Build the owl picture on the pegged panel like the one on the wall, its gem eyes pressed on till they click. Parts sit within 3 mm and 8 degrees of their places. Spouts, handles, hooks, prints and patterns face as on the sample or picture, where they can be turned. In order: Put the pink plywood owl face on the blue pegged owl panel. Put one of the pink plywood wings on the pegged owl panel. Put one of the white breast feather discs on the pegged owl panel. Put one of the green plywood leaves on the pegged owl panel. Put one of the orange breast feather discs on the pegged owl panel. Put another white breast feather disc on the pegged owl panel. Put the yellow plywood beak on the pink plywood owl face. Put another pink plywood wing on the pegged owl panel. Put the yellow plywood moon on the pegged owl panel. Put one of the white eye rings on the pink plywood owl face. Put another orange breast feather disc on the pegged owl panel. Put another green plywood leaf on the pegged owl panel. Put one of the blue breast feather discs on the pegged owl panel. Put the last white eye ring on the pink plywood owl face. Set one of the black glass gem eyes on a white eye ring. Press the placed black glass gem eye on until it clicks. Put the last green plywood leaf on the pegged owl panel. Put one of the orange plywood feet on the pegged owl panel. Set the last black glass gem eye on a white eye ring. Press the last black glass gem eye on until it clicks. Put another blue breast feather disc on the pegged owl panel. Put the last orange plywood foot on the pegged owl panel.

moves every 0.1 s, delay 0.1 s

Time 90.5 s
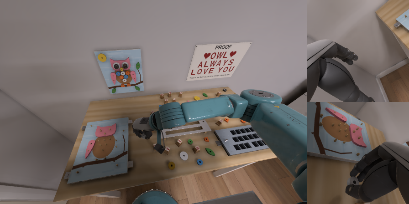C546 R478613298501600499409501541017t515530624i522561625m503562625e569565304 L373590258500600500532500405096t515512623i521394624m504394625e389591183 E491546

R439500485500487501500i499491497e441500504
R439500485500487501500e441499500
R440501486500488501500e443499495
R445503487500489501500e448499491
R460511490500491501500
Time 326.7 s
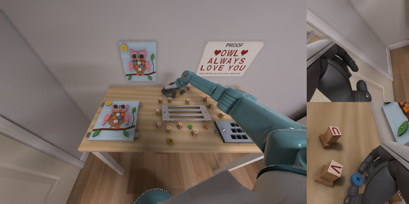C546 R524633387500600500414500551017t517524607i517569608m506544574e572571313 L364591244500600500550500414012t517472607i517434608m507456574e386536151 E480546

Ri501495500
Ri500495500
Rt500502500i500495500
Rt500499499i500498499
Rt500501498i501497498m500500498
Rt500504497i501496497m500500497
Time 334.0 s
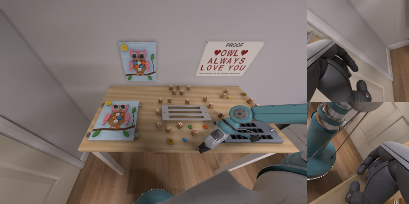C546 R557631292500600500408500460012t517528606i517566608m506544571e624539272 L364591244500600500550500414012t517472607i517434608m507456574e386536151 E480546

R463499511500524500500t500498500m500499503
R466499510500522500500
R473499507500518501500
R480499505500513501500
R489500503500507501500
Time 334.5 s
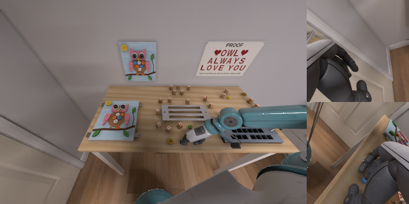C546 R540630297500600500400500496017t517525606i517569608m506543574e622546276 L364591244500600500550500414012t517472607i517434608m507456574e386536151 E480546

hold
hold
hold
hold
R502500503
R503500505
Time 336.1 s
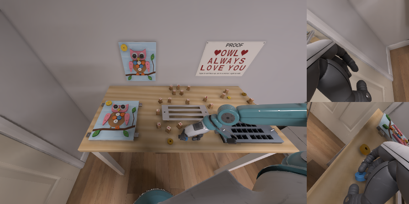C546 R541630303500600500400500500017t517525606i517569608m506543574e621548278 L364591244500600500550500414012t517472607i517434608m507456574e386536151 E480546

R500497502
R499494502
R497490503
R495487504
R493486505
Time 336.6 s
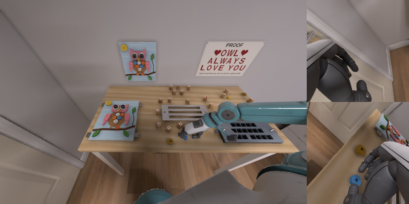C546 R540627305499600500400499500017t517525606i517569608m506543574e621547278 L364591244500600500550500414012t517472607i517434608m507456574e386536151 E480546

R493487506
R494489505
R496493503
R498496502
hold
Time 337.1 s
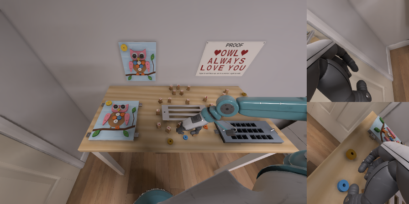C546 R537622307500600500400500500017t517525606i517569608m506543574e621548279 L364591244500600500550500414012t517472607i517434608m507456574e386536151 E480546

R500500500
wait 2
R501500500500504500500
R501500500499508500500
R501500499499514500500
R501501500500519499500
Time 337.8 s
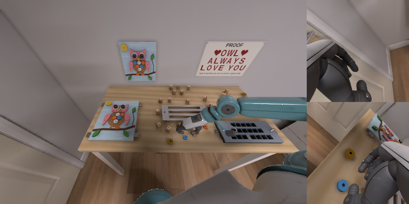C546 R538621307500600500400500506017t517525606i517569608m506543574e621547278 L364591244500600500550500414012t517472607i517434608m507456574e386536151 E480546

R501500500500519500500
R501500499500516500500
R501500500500511500500
R500500500500506500500
hold
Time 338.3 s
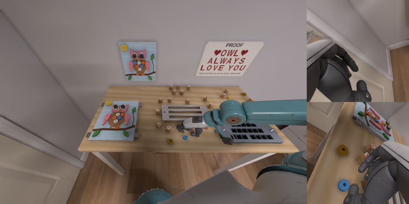C546 R538622307500600500406500534017t517525606i517569608m506543574e622544276 L364591244500600500550500414012t517472607i517434608m507456574e386536151 E480546

hold
hold
R500507499
R500515499
R500523499
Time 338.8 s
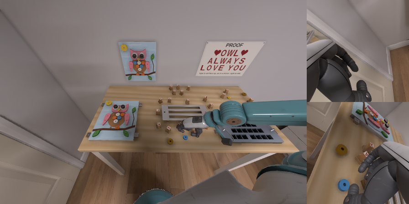C546 R538623307500600500407500536017t517525606i517569608m506543574e622545276 L364591244500600500550500414012t517472607i517434608m507456574e386536151 E480546

R500525500
R499520500
R500511500
R501505500
hold
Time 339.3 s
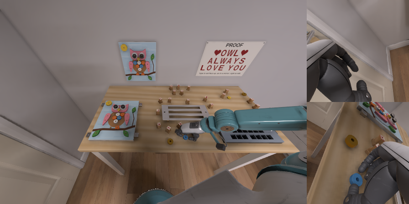C546 R538633306500600500407500536017t517525606i517569608m506543574e621550278 L364591244500600500550500414012t517472607i517434608m507456574e386536151 E480546

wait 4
R499499500
hold
hold
hold
Rt501505500i501495500
hold
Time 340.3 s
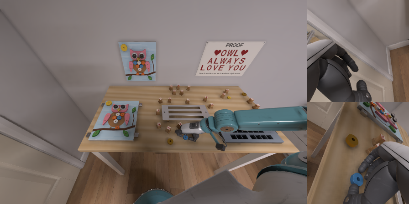C546 R538633306500600500407500536017t517525606i517569608m506543574e620550278 L364591244500600500550500414012t517472607i517434608m507456574e386536151 E480546

Ri501495500
Rt500502500i500495500
Rt500498499i500499499
Rt499500499i500497498m500500498
Rt500503498i501496497m500500497
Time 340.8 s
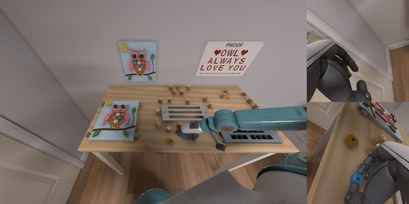C546 R538633306500600500407500536011t518528606i518564608m506543574e621550278 L364591244500600500550500414012t517472607i517434608m507456574e386536151 E480546

Rm500500497
Rt501505499i501495499m500500497
Rm500500497
Rt500505498m500500497
Ri501494498m500500497
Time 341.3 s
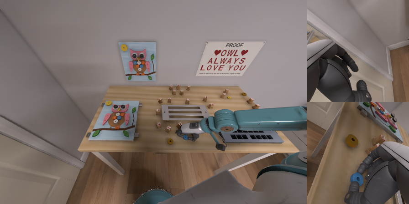C546 R538633307500600500407500536010t518529606i518564608m506543569e620550278 L364591244500600500550500414012t517472607i517434608m507456574e386536151 E480546

Rm500500497
hold
R500499500m500500497
R500492500
R498482501
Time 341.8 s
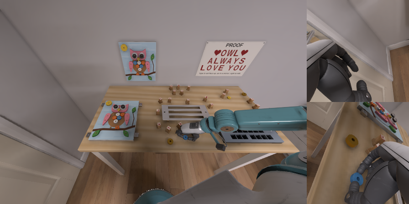C546 R538632306500600500407500536010t518529606i518564608m506543565e621550278 L364591244500600500550500414012t517472607i517434608m507456574e386536151 E480546

R488471504t500504498m500501498
R476465508
R459470514e483520527
R447480518
R439489521
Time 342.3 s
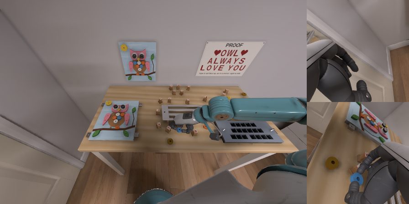C546 R525618311500600500407500536010t518529606i518564608m506544563e618552283 L364591244500600500550500414012t517472607i517434608m507456574e386536151 E480546

R437496521
R436499521
R436500520
R436500520e438517529
R436500521e438510524
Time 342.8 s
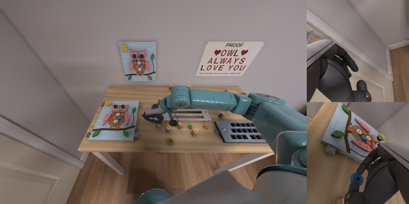C546 R492616322501600499407501536010t518529606i518564608m506544563e590570305 L364591244500600500550500414012t517472607i517434608m507456574e386536151 E480546

R437500521e437507519
R437501521e437504513
R437501521e436500508
R437500521e436496503
R438502521
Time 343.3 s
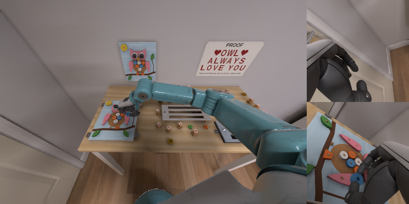C546 R458616333501600499407501536010t518529606i518564608m506544563e556573314 L364591244500600500550500414012t517472607i517434608m507456574e386536151 E480546

R443505520
R458513515
R474520509
R489520505
R498514503
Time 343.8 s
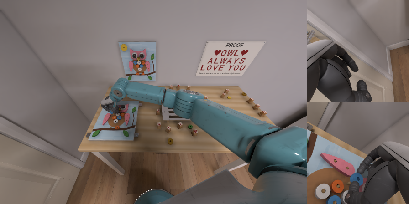C546 R436622340501600499406501535010t518529606i518564608m506544563e527571311 L364591244500600500550500414012t517472607i517434608m507456574e386536151 E480546

R501507501
hold
hold
hold
hold
R500502501
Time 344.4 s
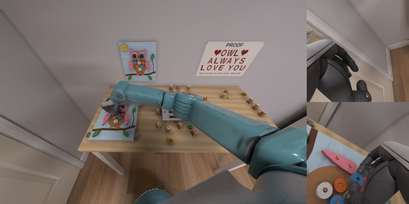C546 R436624340500600500407500536010t518529606i518564608m506544563e526572310 L364591244500600500550500414012t517472607i517434608m507456574e386536151 E480546

R500504501
R500505500
R500504500
R500503500
R500503500
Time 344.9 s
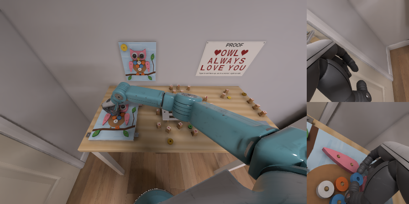C546 R436626341500600500407500536010t518529606i518564608m506544563e526573309 L364591244500600500550500414012t517472607i517434608m507456574e386536151 E480546

R500503500
R500502500
hold
hold
Rt500503499i500495498
R500499501t500501499i500498499
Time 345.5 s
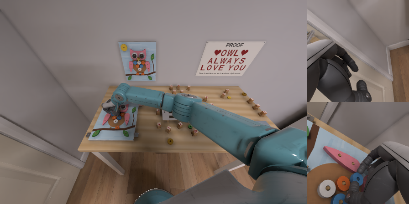C546 R436627340500600500407500536010t518529606i518564608m506544563e526573309 L364591244500600500550500414012t517472607i517434608m507456574e386536151 E480546

R500498501t500499500i500501500
R500496500t500498500
R500493500t500497500i500502500
R500491500t500497500i500503500
Ri499503500m500499505
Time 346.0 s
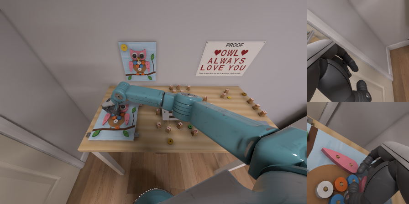C546 R436625341500600500407500536013t518527606i518565608m506544563e526573309 L364591244500600500550500414012t517472607i517434608m507456574e386536151 E480546

Rt499499500m500500506
R500500500m500500506
Rm500500506
R500499500m500500505
R501492500m500500504
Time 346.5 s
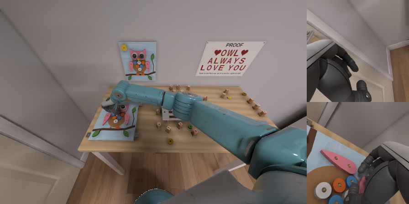C546 R436624341500600500407500536015t517526606i517568608m506544572e526572310 L364591244500600500550500414012t517472607i517434608m507456574e386536151 E480546

R504484499
R518482497500498500500
R535485495500497500500m500500501e541498513
R551491494500496500500
R560496492500496500500
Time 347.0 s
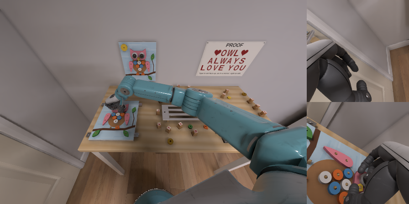C546 R446617339500600500406500533016t517526606i517568608m506544574e536571313 L364591244500600500550500413012t517472607i517434608m507456574e386536151 E480546

R563500491500495500500
R564501491499495500500
R564501492499495500500
R564501491499495499500e561491488
R564501491499494499500
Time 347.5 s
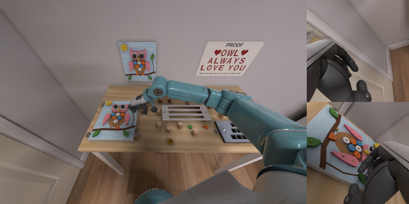C546 R479616335499600501403499525016t517526606i517568608m506544574e569572313 L364591244500600500550500413012t517472607i517434608m507456574e386536151 E480546

R564501491499494500500
R564501492499495500500
R564501492499495499500
R564500492500495499500
R564501491500495500500
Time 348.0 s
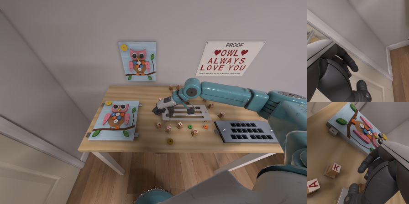C546 R512616330500600500401500515016t517526606i517568608m506544574e599565301 L364591244500600500550500413012t517472607i517434608m507456574e386536151 E480546

R564501492499495500500
R563500492499495500500
R563500492500495499500
R563501492500495499500
R561501492500495500500
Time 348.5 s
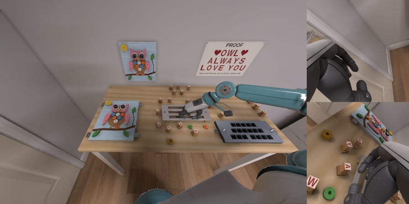C546 R546617326500600501400500507016t517526606i517568608m506544574e619549282 L364591244500600500550500414012t517472607i517434608m507456574e386536151 E480546

R557501493500495500500
R544506494500496499500
R530512496499497499500
R515513498
R504510499
